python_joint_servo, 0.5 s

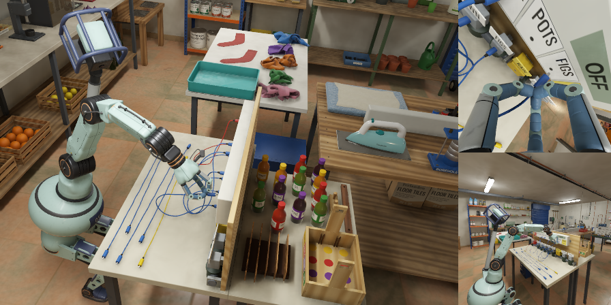R joints 32 8 71 29 51 26, 615 -237 229, 67 -6 -74, 28 -90 34, 0, tips 0 -9 133, 5 2 130, -6 6 134. Torso joints 30. Base. Camera 792 -1214 1165, -9 79 -60, 98 17 8
arm.servo_j([0.551, 0.140, 1.248, 0.510, 0.892, 0.461])
arm.gripper.move(0.000)
arm.move_thumb(0.000, -0.009, 0.133)
arm.move_index(0.005, 0.002, 0.130)
arm.move_middle(-0.006, 0.006, 0.134)
torso.move(0.030)
base.move(0.000, 0.000, 0.000)

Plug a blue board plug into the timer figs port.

arm.servo_j([0.508, 0.247, 1.013, 0.331, 1.096, 0.641])
arm.move_thumb(0.000, 0.004, 0.123)
arm.move_index(-0.008, -0.005, 0.120)
arm.move_middle(0.011, -0.006, 0.118)
